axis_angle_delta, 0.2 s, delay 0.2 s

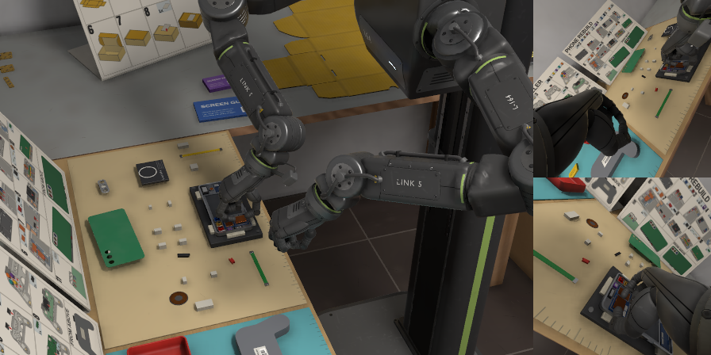R 422 51 21, -5 1 -100, 100 -7 -5, 9, tips 15 23 91, 15 53 92, 6 36 57, -8 34 51, -18 34 46. L 395 270 128, 0 0 -100, -92 39 0, 0, tips 14 -34 90, 16 -42 91, 6 -38 53, -8 -36 47, -18 -35 43. Base. Camera 749 1248 1084, -24 -75 -61, -95 31 0

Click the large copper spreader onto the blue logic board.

right position: 0.0 -0.1 -0.2; gripper: 0.0; thumb: 0.0 0.3 -0.1; index: 0.0 -0.3 -0.1; middle: 0.0 0.0 0.0; ring: 0.0 0.0 0.0; little: 0.0 0.0 0.0
left position: 0.0 0.0 0.0; thumb: 0.2 -1.0 -0.6; index: 0.1 0.8 -0.5; middle: 0.0 0.0 0.0; ring: 0.0 0.0 0.0; little: 0.0 0.0 0.0
base: 0.0 0.0 0.0
